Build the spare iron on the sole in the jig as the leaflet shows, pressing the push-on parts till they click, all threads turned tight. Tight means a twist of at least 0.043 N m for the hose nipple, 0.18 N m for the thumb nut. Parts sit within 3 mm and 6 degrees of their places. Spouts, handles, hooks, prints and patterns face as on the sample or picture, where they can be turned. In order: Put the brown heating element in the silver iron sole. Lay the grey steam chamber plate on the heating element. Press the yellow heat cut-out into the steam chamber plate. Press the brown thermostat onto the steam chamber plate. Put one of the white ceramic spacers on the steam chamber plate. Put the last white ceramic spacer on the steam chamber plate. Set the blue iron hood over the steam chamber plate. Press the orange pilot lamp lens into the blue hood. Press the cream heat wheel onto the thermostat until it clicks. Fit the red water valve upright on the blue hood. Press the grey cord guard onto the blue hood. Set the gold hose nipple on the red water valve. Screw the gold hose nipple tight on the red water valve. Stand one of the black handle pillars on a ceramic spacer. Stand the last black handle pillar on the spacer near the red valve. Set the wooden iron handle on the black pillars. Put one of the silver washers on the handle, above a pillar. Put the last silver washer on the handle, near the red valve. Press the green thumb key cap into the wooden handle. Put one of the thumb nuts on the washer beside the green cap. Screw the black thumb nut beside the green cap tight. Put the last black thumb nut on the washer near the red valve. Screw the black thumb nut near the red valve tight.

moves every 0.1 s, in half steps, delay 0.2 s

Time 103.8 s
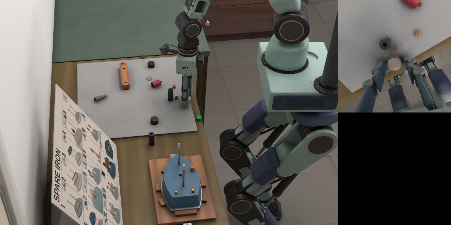C542 R515791605500600500516499599035e550641614

hold
hold
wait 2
R500492500
R500478500
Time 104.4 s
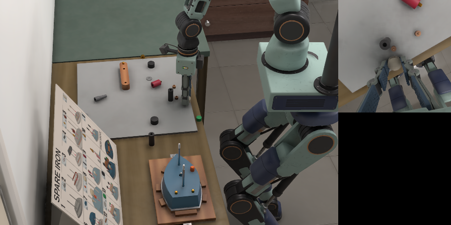C542 R515791605500600500516499599030e550641614

R500460498500498500500
R499450494
R498446476500494500500
R498450454500488500500
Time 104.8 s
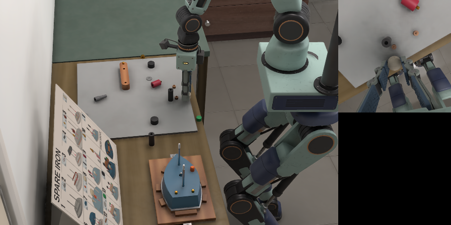C542 R515783604500600501515499599030e558637614

R497458430500482500500
R494466412500478500500
R495468404498476500500
R494468400498474498500
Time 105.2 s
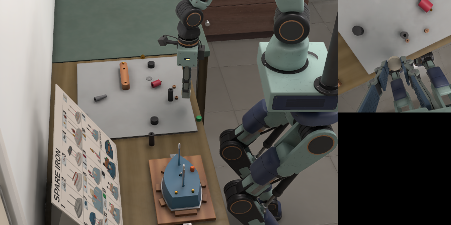C542 R514774591499600501503499600030e565635610

R495468402498474498500
R495470402498476500500
R494470400498474500500
R494468400500474500500e476510482
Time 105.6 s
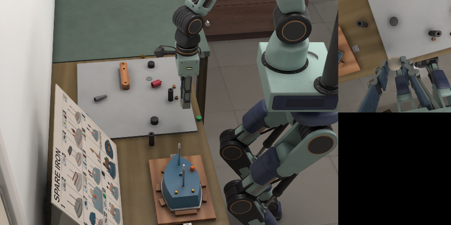C542 R513767569500600501484499599030e564635605

R493470402500476500500
R493470402498476500500
R495468402498474500500
R495468402498474500500
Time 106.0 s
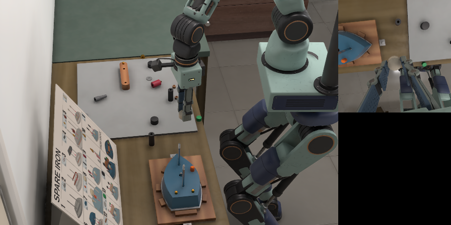C542 R511760547500600501466499594030e558637600

R495468402500476500500
R495470402500476500500
R495470402498474500500
R495476408498476500500
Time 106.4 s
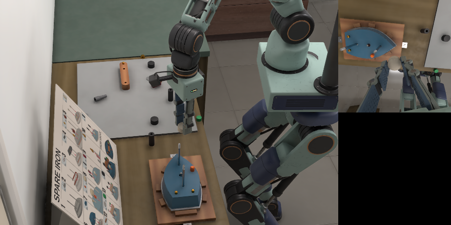C542 R510753526500600501449499586030e551642591

R495496428498482500500
R497518446498486500500
R497540472
R499550492
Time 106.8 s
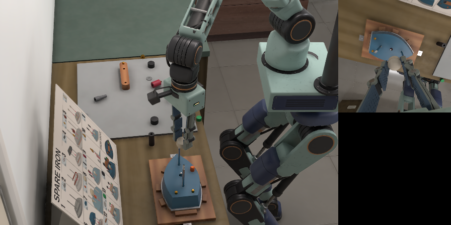C542 R509752510500600501436499577030e545649582

R498542500
R500528500e488510497
R500514500e492506501
Re496502500
